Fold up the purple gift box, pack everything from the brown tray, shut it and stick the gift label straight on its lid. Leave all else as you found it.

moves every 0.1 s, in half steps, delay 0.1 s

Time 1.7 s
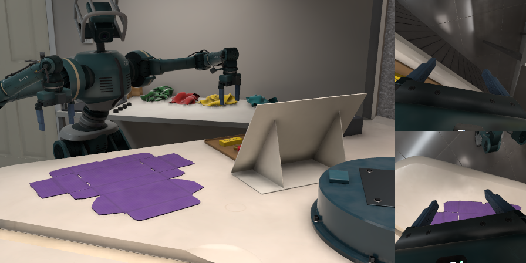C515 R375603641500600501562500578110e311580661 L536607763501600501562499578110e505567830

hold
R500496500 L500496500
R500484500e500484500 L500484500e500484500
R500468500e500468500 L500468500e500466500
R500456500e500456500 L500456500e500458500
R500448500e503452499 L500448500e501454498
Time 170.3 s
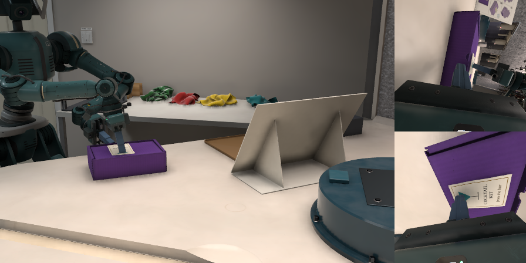C515 R438617610519598491467515593000e352565617 L422620642567533434512407465000e418581743

R481510548
R481512553
R483512555e490530503
R482512557e493556519
R481512553e496568530
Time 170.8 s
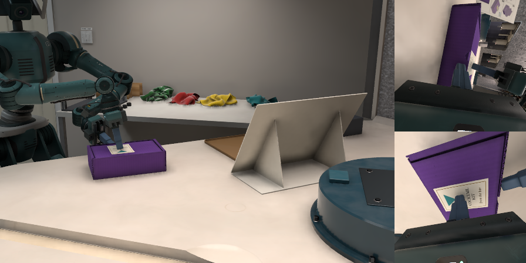C515 R433617621519598490467516593000e349569615 L423620639567534434512407465000e417581741

R488512534e496546522
Re499520510
R497510508
hold
R497502503 L502500501
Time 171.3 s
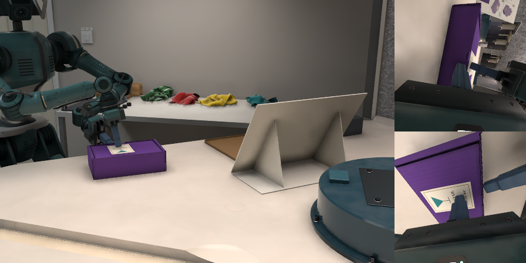C515 R431617628519598490467515593000e349578619 L423620639567534434512407465000e417581741

R489468490506500502500 L495490520
R479430469509500503540 L487476536500500500540
R458418449509500503540 L489456530500500500540
R441432439509498503540 L496444511500500500540e516470510
R432446434509500503540 L500438500500500500540e515464501
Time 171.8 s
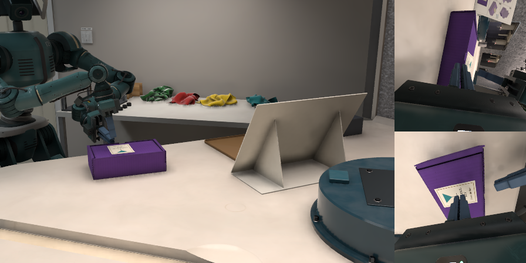C515 R426606622517599496467510594006e346573614 L422615645567534434512407465009e420579746

R430450433509500503540 L500438500500500500540e513466500
R428452434509500505535 L499438502500500500533e513466500
R433454438507500505500 L500440500e511470500
R460472463 L501464498
R488490487502500501500 L500488500
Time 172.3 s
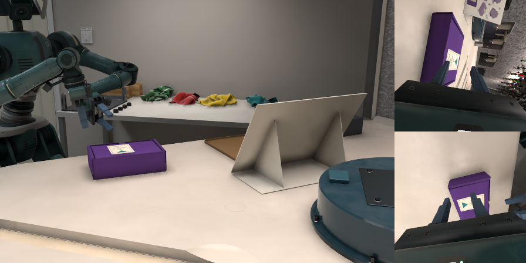C515 R408592604513599504466501594051e332569602 L421598645567534434512407465054e423570746

hold
hold
hold
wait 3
L500502500
hold
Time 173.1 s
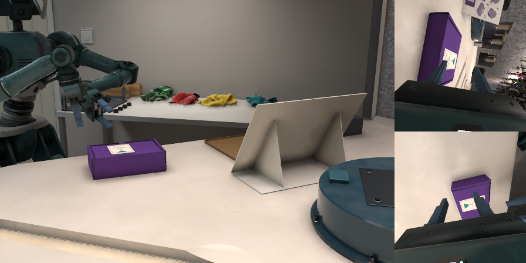C515 R406590602513599505466500594059e331568601 L421597645567534434512407465060e423569746

hold
hold
hold
hold
hold
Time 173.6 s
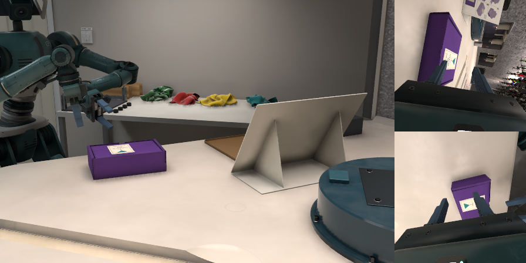C515 R406591602513599505466500594059e331568601 L421597645567534434512407465060e423569746

hold
hold
hold
hold
hold
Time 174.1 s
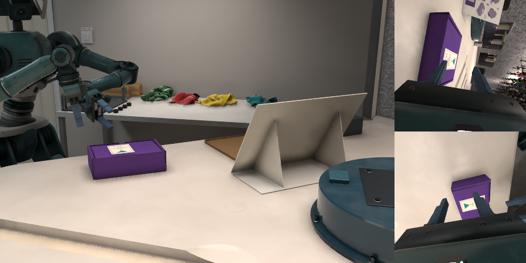C515 R406591602513599505466500594059e331568601 L421597645567534434512407465060e423569746

done
